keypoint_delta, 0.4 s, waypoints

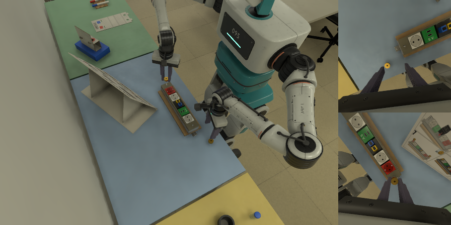R -10 842 744, 0 100 1, -97 0 25, 24. L 201 870 453, 0 100 0, -19 0 98, 73. Base. Camera 947, 1 85 53, 100 -1 0

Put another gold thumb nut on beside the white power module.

R502514495477500504523500492 L510522468476500492524500508 B499500500
